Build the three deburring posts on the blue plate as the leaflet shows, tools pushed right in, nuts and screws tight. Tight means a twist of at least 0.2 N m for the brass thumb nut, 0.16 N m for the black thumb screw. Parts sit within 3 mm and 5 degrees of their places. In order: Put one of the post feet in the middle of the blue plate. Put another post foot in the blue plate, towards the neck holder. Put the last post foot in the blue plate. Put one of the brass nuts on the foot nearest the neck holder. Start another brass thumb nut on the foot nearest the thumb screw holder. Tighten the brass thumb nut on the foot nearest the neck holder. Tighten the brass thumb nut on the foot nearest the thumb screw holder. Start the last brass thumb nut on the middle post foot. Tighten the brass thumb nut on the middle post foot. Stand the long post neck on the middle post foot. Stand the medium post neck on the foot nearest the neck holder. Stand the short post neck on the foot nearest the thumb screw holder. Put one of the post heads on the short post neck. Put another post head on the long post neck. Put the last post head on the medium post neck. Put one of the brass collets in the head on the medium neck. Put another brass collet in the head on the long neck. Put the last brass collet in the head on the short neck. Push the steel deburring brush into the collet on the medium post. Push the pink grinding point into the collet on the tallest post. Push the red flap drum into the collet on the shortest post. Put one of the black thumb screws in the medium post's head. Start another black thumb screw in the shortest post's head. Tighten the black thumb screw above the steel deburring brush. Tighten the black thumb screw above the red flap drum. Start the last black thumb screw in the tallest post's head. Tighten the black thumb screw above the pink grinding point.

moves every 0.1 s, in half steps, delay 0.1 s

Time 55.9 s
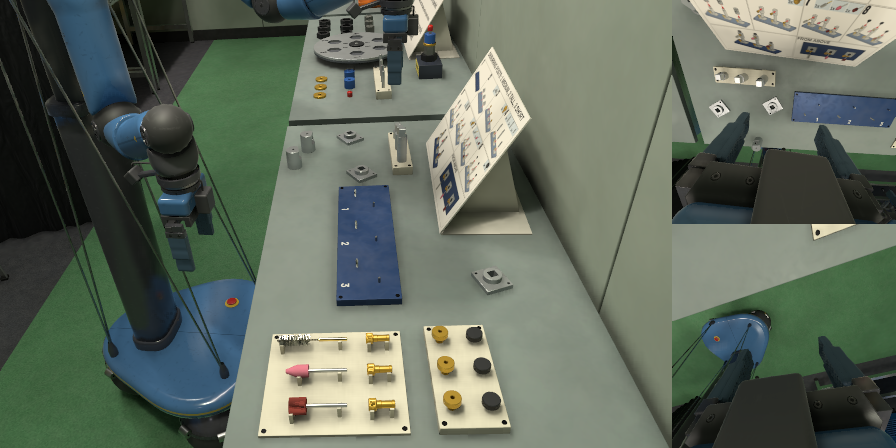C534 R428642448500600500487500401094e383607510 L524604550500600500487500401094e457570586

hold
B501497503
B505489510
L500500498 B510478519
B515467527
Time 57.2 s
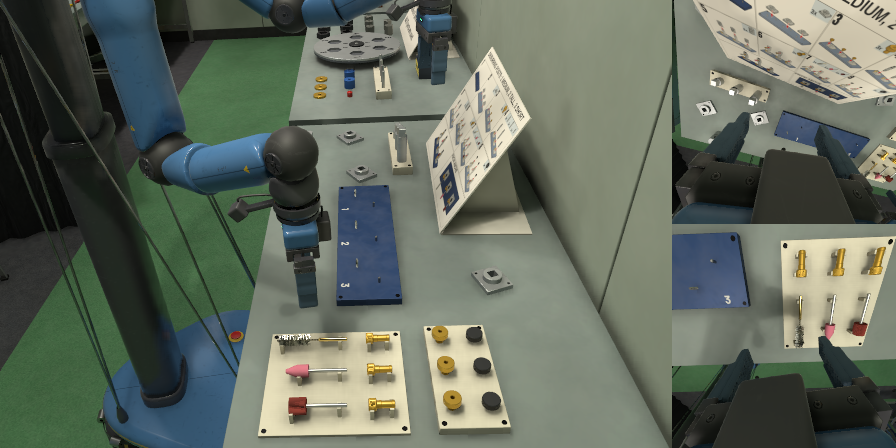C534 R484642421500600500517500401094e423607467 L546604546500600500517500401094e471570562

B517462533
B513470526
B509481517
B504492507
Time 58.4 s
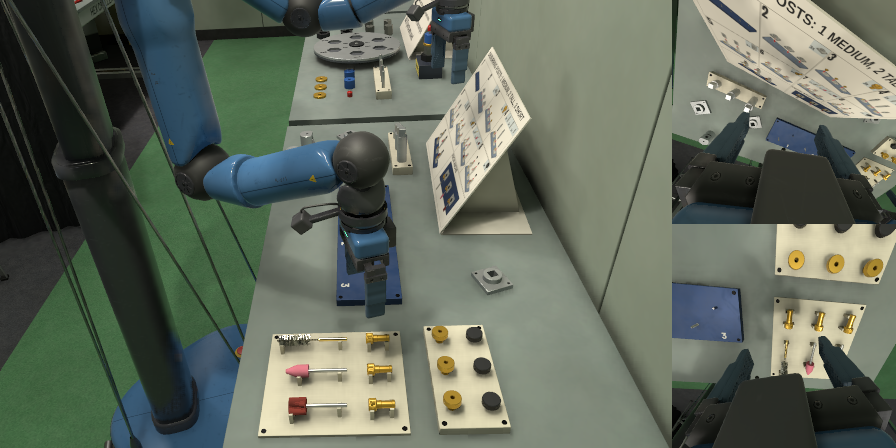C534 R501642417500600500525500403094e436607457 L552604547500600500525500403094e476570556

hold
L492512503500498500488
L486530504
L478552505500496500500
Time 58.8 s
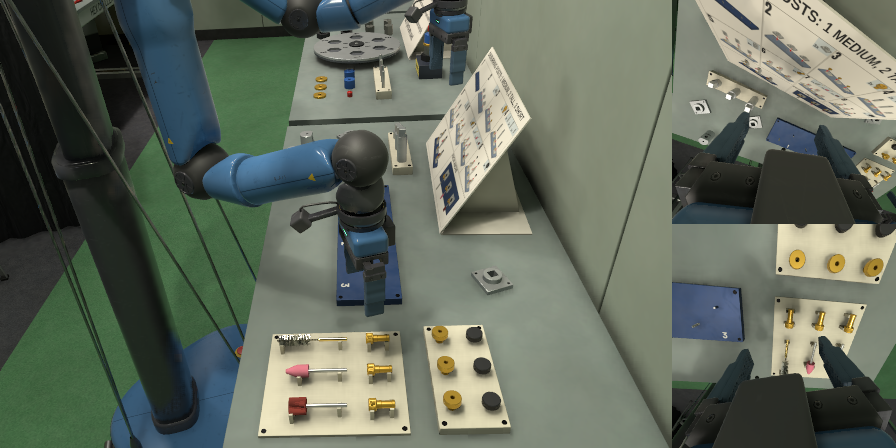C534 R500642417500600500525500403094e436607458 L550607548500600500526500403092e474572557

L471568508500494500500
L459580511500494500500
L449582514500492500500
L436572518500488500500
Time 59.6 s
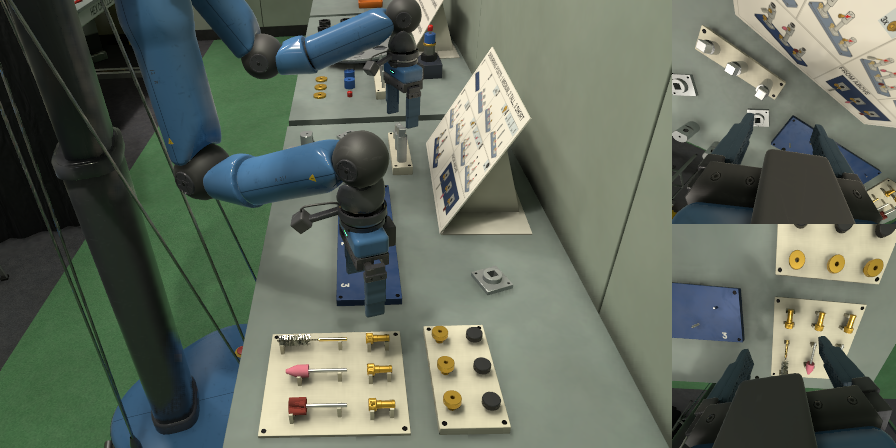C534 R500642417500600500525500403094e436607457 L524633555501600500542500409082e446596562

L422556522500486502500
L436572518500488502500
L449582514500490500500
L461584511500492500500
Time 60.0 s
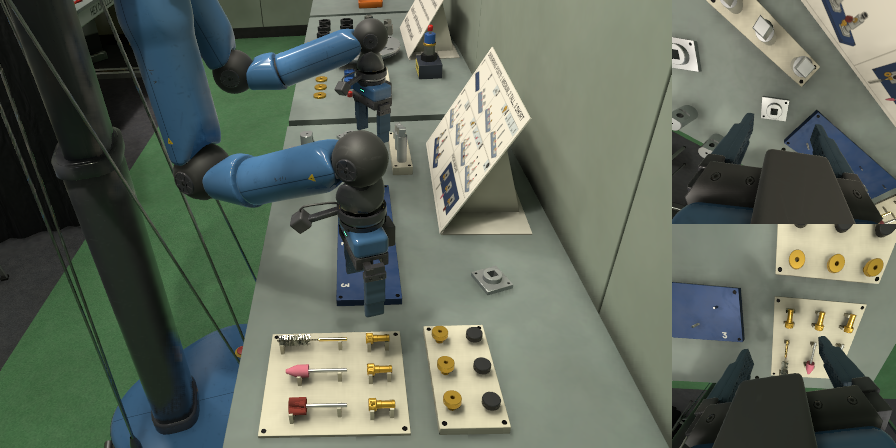C534 R500642417500600500525500403094e436607457 L509648560501600500550500414082e430603564

L469580508500494502500
L478562505
L488542503
L496524502500500498500
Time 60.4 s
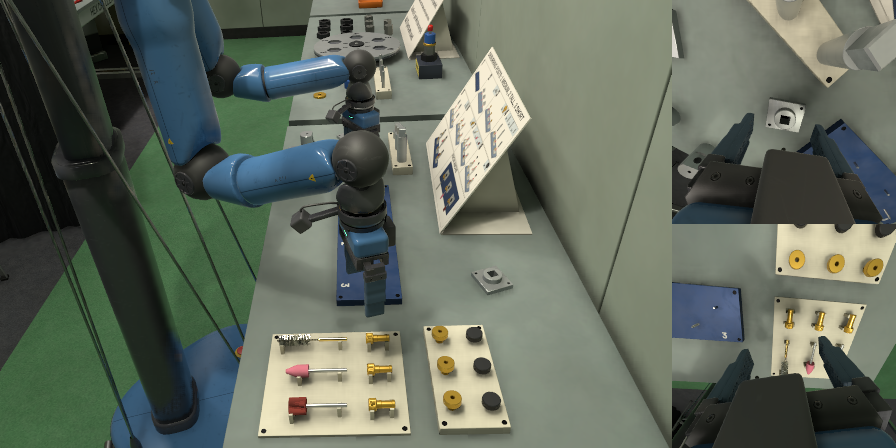C534 R500642417500600500525500403094e436607457 L504662561500600500553500415082e425605564

L498512500
L500506500
L500504500
hold
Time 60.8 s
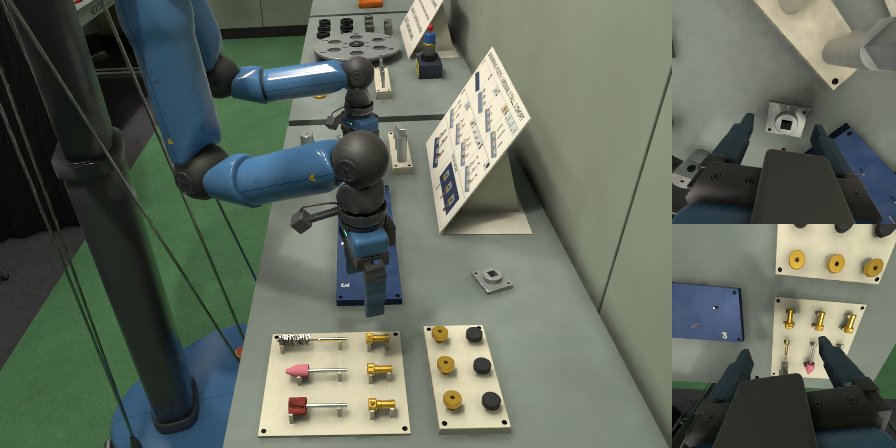C534 R500642417500600500525500403094e436607457 L504665561500600500553500415082e424605564

hold
L502512496
L501524494
L501528494
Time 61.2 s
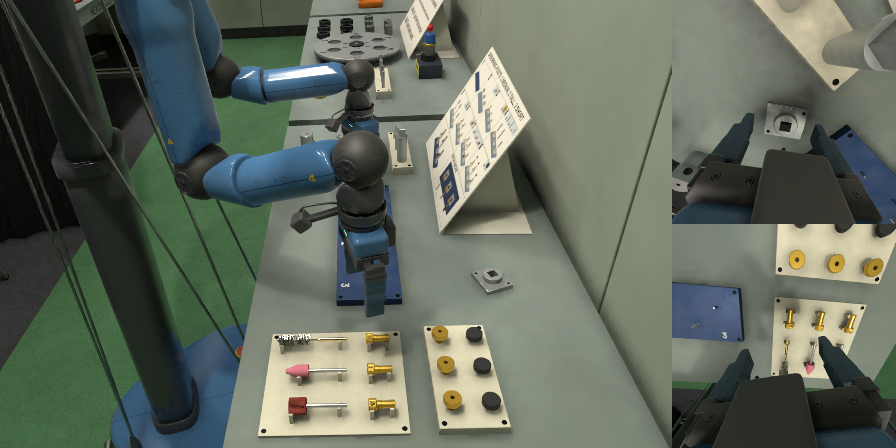C534 R500642417500600500525500403094e436607457 L504667560500600500553500415082e424605564

L502526498
L500516500
hold
hold
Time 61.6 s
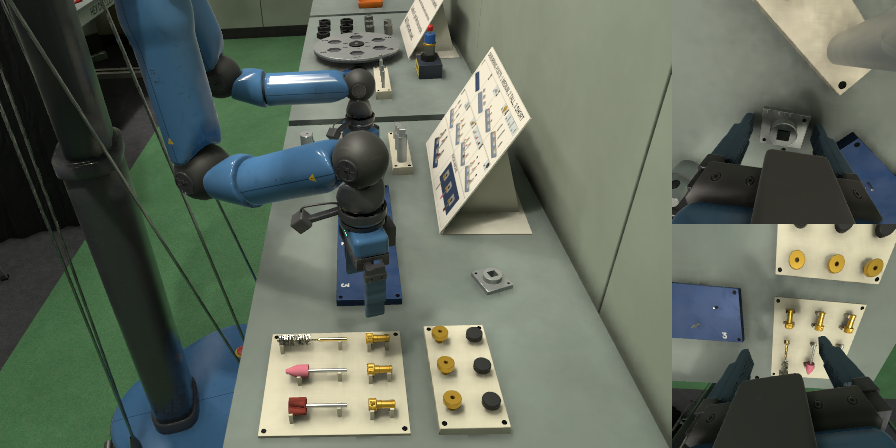C534 R500642417500600500525500403094e436607457 L504671560500600500553500415082e425605564

hold
L500500500500500500460
L500500500500500500460
L500500500500500500460
hold
L500498500500500500460
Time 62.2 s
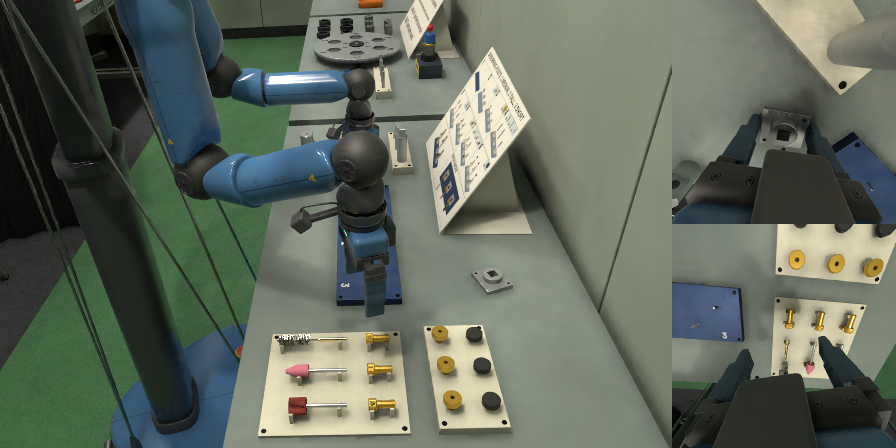C534 R500642417500600500525500403094e436607457 L504671560500600500553500415061e425605564

L500498500500500500490
L500490496500502500490
L499476492500502500490
L499464476500506500500
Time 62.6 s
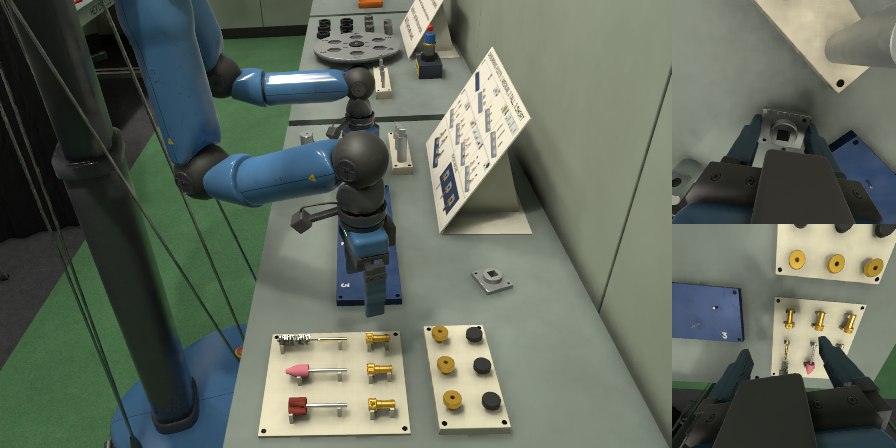C534 R500642417500600500525500403094e436607457 L504669559500600500552500415060e424605564

L500452450500512502500
L501450425500518502500
L501458407500520500500
L502470399500522500500
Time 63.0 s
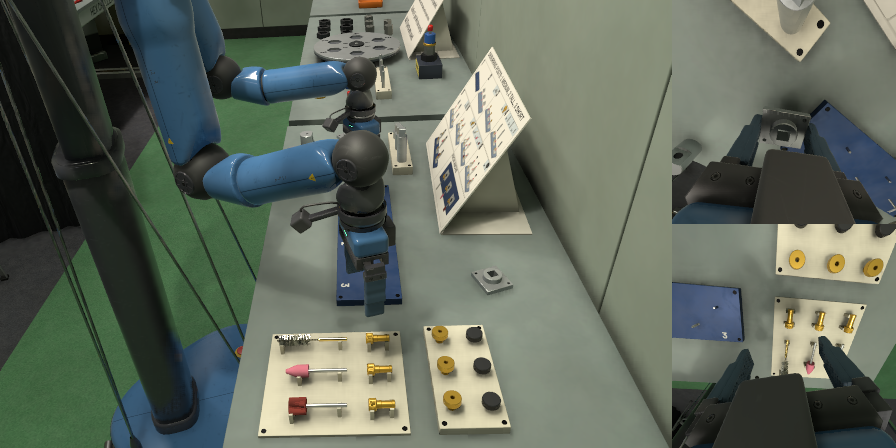C534 R500642417500600500525500403094e436607457 L504659544500600501541500409060e426604560

L502482397500524500500
L501490395498526500500
L499496393498526500500
L499498393498524500500
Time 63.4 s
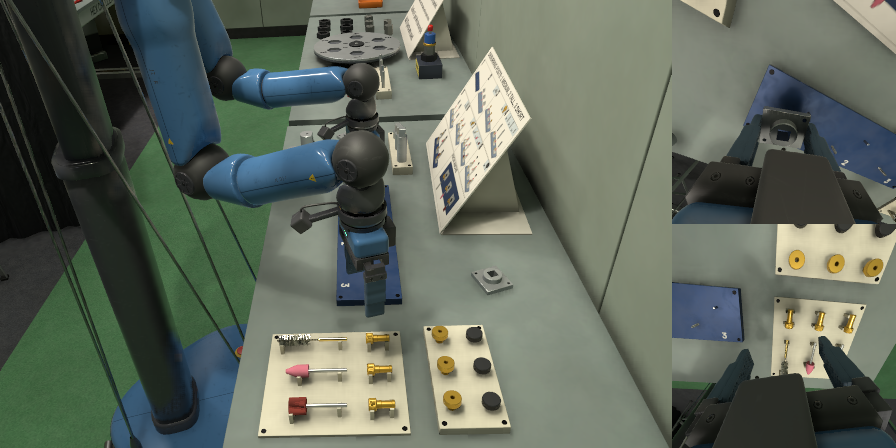C534 R500642417500600500525500403094e436607457 L504657521500600501523501403060e431602553

L501498395498524500500
L502500397500524500500
L500502403500522500500
L501508423498518500500
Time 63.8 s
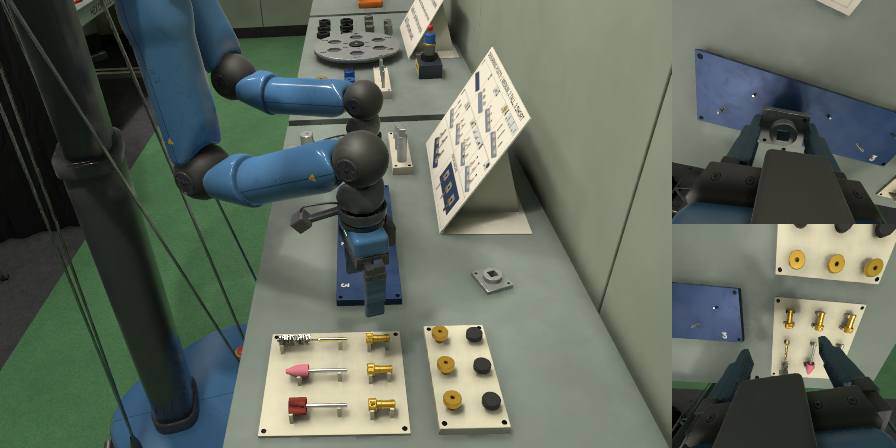C534 R500642417500600500525500403094e436607458 L504657498500600501505501400060e438597542

L500516454498512500500
L499518478
L499514494
L500508500
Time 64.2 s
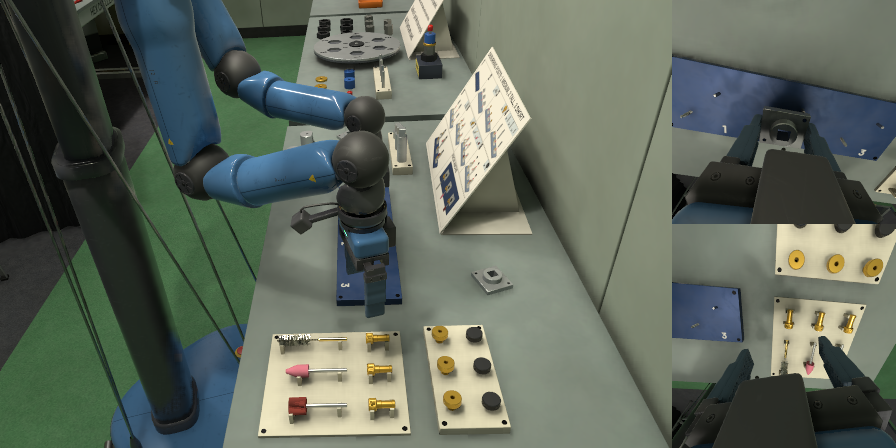C534 R500642417500600500525500403094e436607457 L504661491499600500500500400060e440595538

L500504502
hold
L500500500
hold
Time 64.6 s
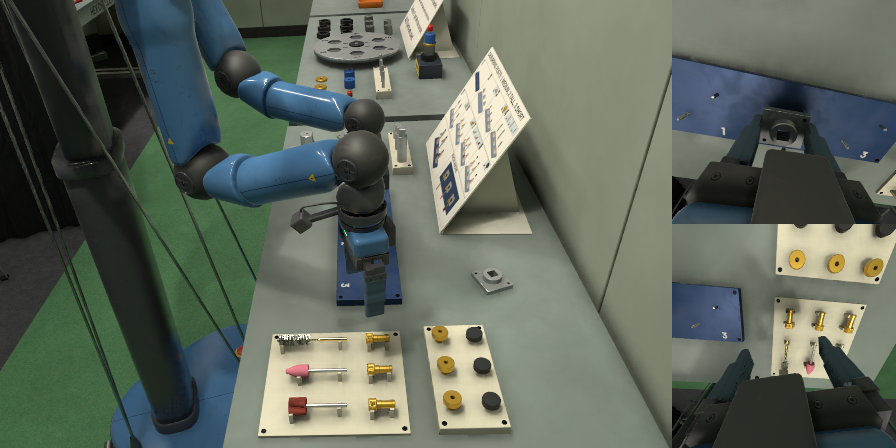C534 R500642417500600500525500403094e436607457 L504661491500600500500500400060e440595538

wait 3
L498500498500502500500
L497502494
hold
L500502498
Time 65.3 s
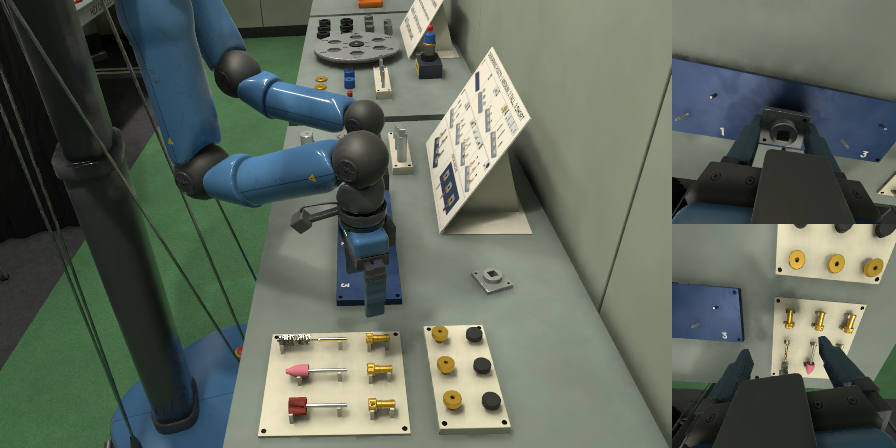C534 R500642417500600500525500403094e436607457 L504662491500600500499500400060e440595538

L500504500
L500504500
L500504500
L500504500
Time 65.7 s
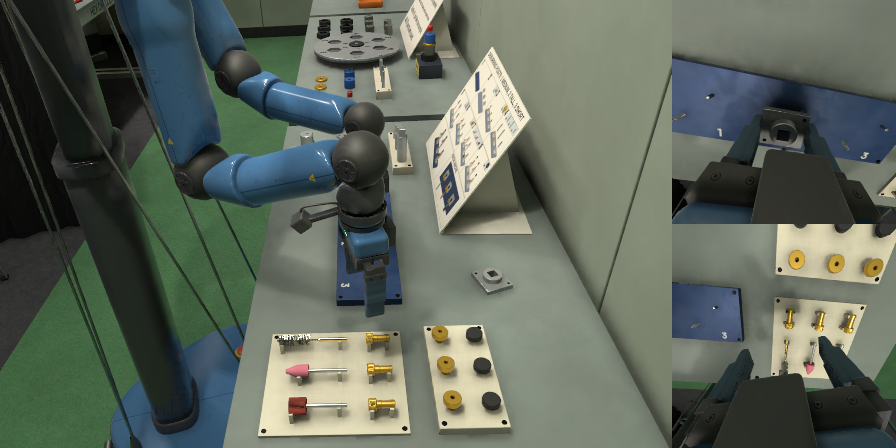C534 R500642417500600500525500403094e436607457 L504663491500600500499500400060e441594538

hold
L498500500
hold
hold
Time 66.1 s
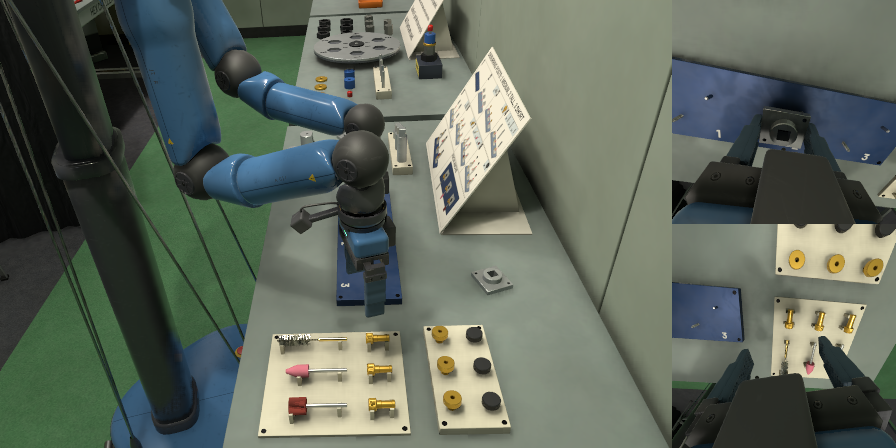C534 R500642417500600500525500403094e436607457 L504663491500600500499500400060e440594538

L500508500
L500516500
L500518500
L500516500
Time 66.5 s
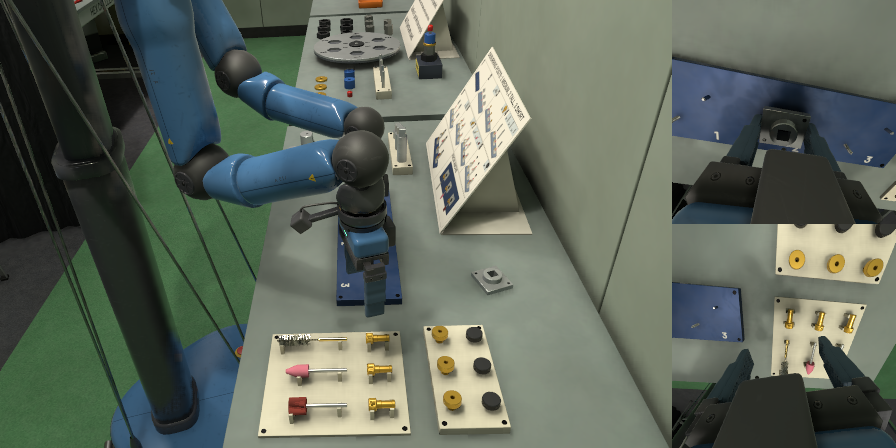C534 R500642417500600500525500403094e436607457 L504666491500600500499500400060e441594537

hold
hold
L500502502500500500522
hold
hold
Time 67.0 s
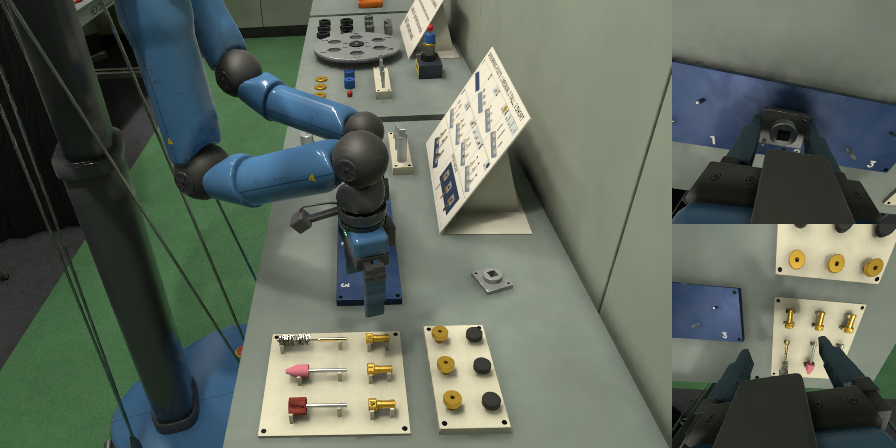C534 R500642417500600500525500403094e436607457 L504667491500600500499500400060e441594537

hold
hold
hold
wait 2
L498498500
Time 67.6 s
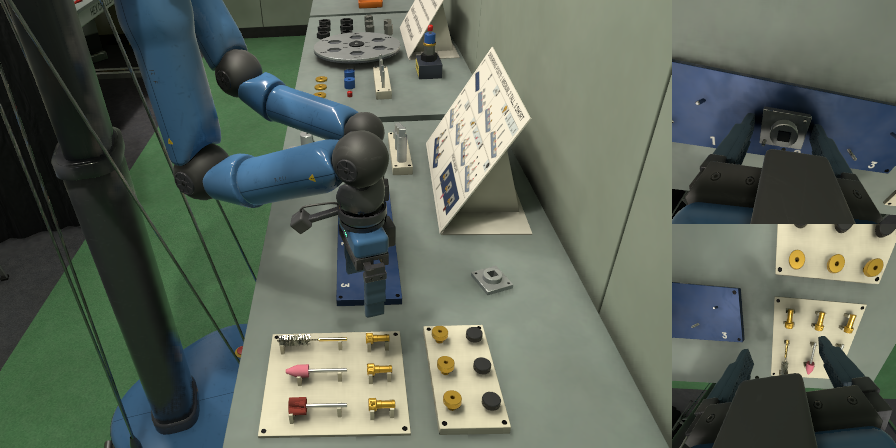C534 R500642417500600500525500403094e436607457 L504668491500600500499500400082e441594537

L498488500
L498476502
L498470520500498500500
L499468542500494500500
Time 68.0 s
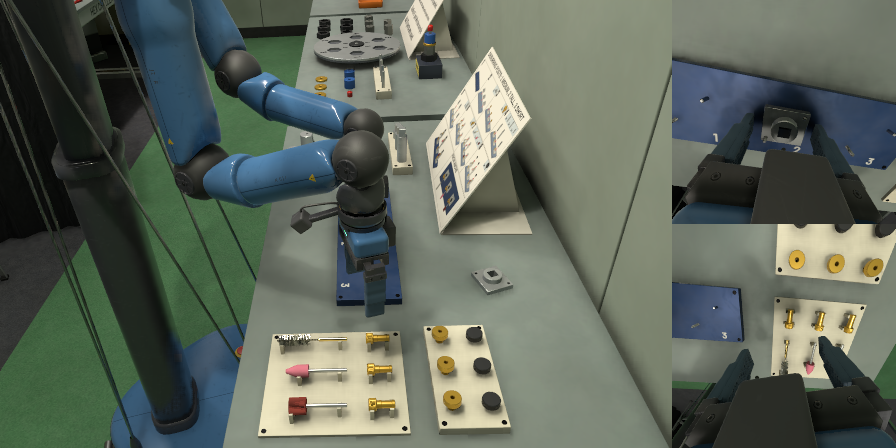C534 R500642417500600500525500403094e436607457 L504663493500600500500500400082e440595539

L496464567500490500500
L494460585500488500500
L493460595500488500500
L494464599500488500500
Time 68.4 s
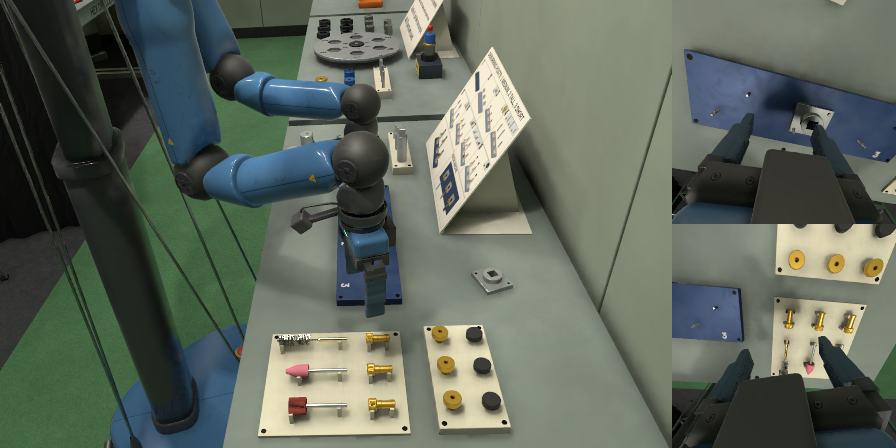C534 R500642417500600500525500403094e436607457 L503656507500600499507499400082e433601549

L494472603502486500500
L495478605502486502500
L495486605502486502500
L495494605502486500500
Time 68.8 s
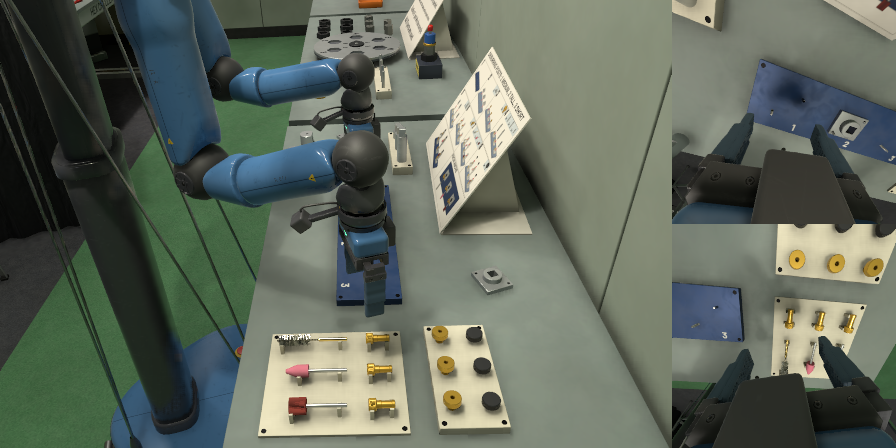C534 R500642417500600500525500403094e436607457 L502650533500600500519500402082e427604558

L493498608500486500500
L493500608500486500500
L495500607502486500500
L495502607502486502500
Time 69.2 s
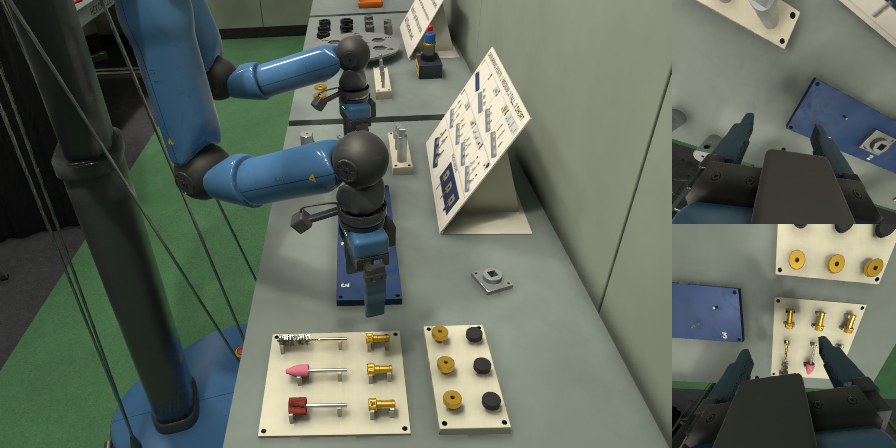C534 R500642417500600500525500403094e436607457 L501649553500600499528499404082e422605564

L495504607502484502500
L495506605502484500500
L495512605502486500500
L495518607502486500500
